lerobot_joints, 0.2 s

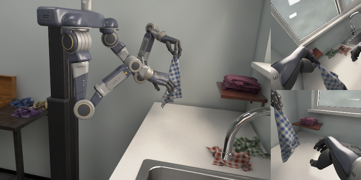R joints 19 14 -43 119 18 -70 36, 455 17 1142, 12 59 -80, 97 8 21, 40, tips 15 20 124, 21 74 126, 4 75 125, -13 74 122, -28 77 109. L joints 23 45 -3 120 42 -108 1, 484 203 1292, 31 -27 -91, -89 24 -38, 0, tips 8 -50 121, 22 -46 124, 0 -55 129, -13 -47 122, -27 -49 109. Torso joints 747. Base. Camera 596 -1188 1442, -23 94 -25, 97 25 5
{"right_j1.pos": 19.2, "right_j2.pos": 14.1, "right_j3.pos": -42.8, "right_j4.pos": 119.2, "right_j5.pos": 18.3, "right_j6.pos": -70.1, "right_j7.pos": 35.5, "right_grip.pos": 42, "right_thumb_x.pos": 14.8, "right_thumb_y.pos": 19.5, "right_thumb_z.pos": 124.4, "right_index_x.pos": 21.5, "right_index_y.pos": 74.0, "right_index_z.pos": 125.8, "right_middle_x.pos": 3.7, "right_middle_y.pos": 74.9, "right_middle_z.pos": 125.2, "right_ring_x.pos": -12.9, "right_ring_y.pos": 74.3, "right_ring_z.pos": 121.9, "right_little_x.pos": -27.7, "right_little_y.pos": 77.1, "right_little_z.pos": 109.3, "left_j1.pos": 23.0, "left_j2.pos": 45.3, "left_j3.pos": -3.0, "left_j4.pos": 120.0, "left_j5.pos": 41.8, "left_j6.pos": -107.9, "left_j7.pos": 1.2, "left_grip.pos": 0, "left_thumb_x.pos": 8.3, "left_thumb_y.pos": -49.6, "left_thumb_z.pos": 121.0, "left_index_x.pos": 21.7, "left_index_y.pos": -46.2, "left_index_z.pos": 124.3, "left_middle_x.pos": -0.1, "left_middle_y.pos": -55.3, "left_middle_z.pos": 129.0, "left_ring_x.pos": -12.7, "left_ring_y.pos": -47.2, "left_ring_z.pos": 121.6, "left_little_x.pos": -27.3, "left_little_y.pos": -48.6, "left_little_z.pos": 109.0, "t1.pos": 747.0, "forward.pos": 0.0, "left.pos": 0.0, "turn_left.pos": 0.0}

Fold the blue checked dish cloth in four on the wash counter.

{"right_j1.pos": 19.2, "right_j2.pos": 14.5, "right_j3.pos": -42.7, "right_j4.pos": 118.5, "right_j5.pos": 19.2, "right_j6.pos": -70.1, "right_j7.pos": 35.7, "right_grip.pos": 32, "right_thumb_x.pos": 15.3, "right_thumb_y.pos": 25.1, "right_thumb_z.pos": 123.9, "right_index_x.pos": 21.0, "right_index_y.pos": 70.6, "right_index_z.pos": 124.8, "right_middle_x.pos": 3.7, "right_middle_y.pos": 72.4, "right_middle_z.pos": 125.2, "right_ring_x.pos": -12.9, "right_ring_y.pos": 72.3, "right_ring_z.pos": 121.9, "right_little_x.pos": -27.7, "right_little_y.pos": 74.2, "right_little_z.pos": 109.4, "left_j1.pos": 23.5, "left_j2.pos": 45.7, "left_j3.pos": -2.5, "left_j4.pos": 118.6, "left_j5.pos": 44.1, "left_j6.pos": -108.1, "left_j7.pos": -0.9, "left_grip.pos": 0, "left_thumb_x.pos": 20.1, "left_thumb_y.pos": -80.6, "left_thumb_z.pos": 102.0, "left_index_x.pos": 17.5, "left_index_y.pos": -25.1, "left_index_z.pos": 113.2, "left_middle_x.pos": 5.2, "left_middle_y.pos": -36.2, "left_middle_z.pos": 119.0, "left_ring_x.pos": -12.7, "left_ring_y.pos": -47.6, "left_ring_z.pos": 121.6, "left_little_x.pos": -27.2, "left_little_y.pos": -48.6, "left_little_z.pos": 109.0, "t1.pos": 747.0, "forward.pos": -0.1, "left.pos": -0.1, "turn_left.pos": 0.0}
